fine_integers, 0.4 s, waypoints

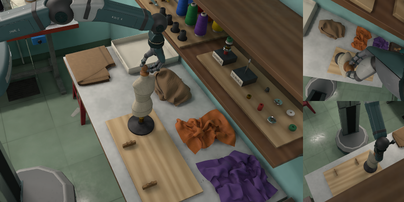R 705 -1 422, -58 14 -80, 78 -18 -60, 21, tips 15 28 124, 24 64 125, 6 64 125. Camera 410 -994 1317, 22 65 -73, 97 -25 7
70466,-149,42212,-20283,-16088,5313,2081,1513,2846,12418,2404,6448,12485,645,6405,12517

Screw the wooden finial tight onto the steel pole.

70067,-312,42184,-24489,-5373,1766,602,1923,6455,10809,2097,4757,11889,558,4595,11713
